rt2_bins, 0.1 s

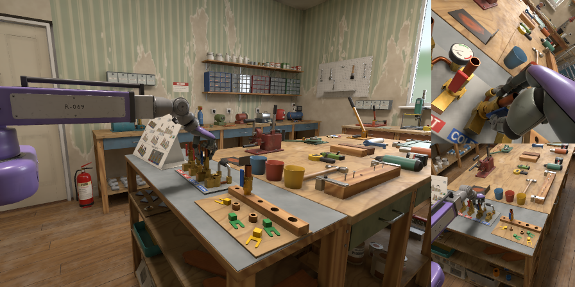R 685 -55 109, 0 -3 -100, 99 -16 1, 30, tips 15 24 122, 24 69 123, 6 70 123, -8 28 64, -18 31 56. Base. Camera 167 -767 323, 62 77 -18, 78 -63 0

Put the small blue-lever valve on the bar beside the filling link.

0 128 128 128 128 128 128 170 128 127 128 128 128 128 128 128 128 129 128 129 128 128 128 128 128 128
